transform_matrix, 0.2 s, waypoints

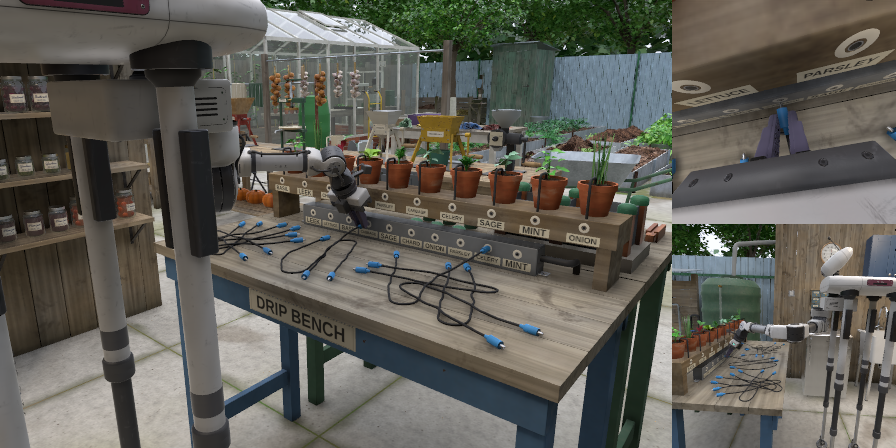R 834 130 57, 53 1 -85, 1 -100 -1, 13. Base. Camera -272 -782 438, 71 65 -26, 67 -74 -1
matrix: 0.845 0.010 0.534 0.834 0.005 -1.000 0.010 0.130 0.534 -0.006 -0.845 0.057; gripper: 0.013
base: 0.000 0.000 0.000

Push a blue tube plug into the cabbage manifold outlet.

matrix: 0.845 0.011 0.535 0.844 0.005 -1.000 0.012 0.130 0.535 -0.007 -0.845 0.057; gripper: 0.000
